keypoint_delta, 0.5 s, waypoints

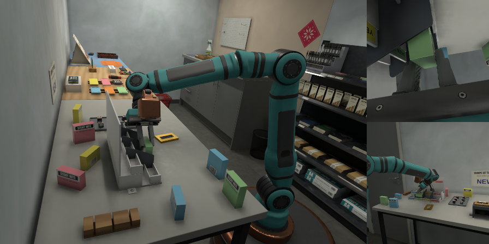R -82 371 686, 26 69 -68, 92 3 39, 24. Base. Camera 453, 4 38 93, 99 -11 0

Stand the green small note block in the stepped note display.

R501529500504500502496499498 B500500500
